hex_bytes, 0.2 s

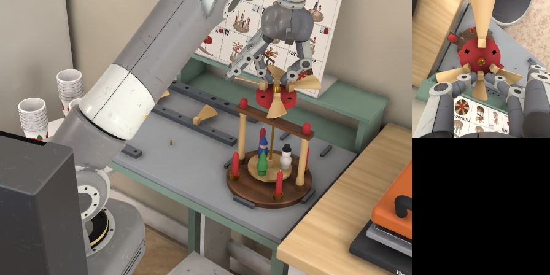R 172 801 1332, -10 99 -4, -99 -9 10, 15, tips 0 -21 176, 30 107 171, 0 18 178, -30 100 175. Camera 1095, 1 59 81, 100 -2 0

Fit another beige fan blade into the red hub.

8028037C5800800800DEB8007F280080084A7C080080C7FF8008447D1
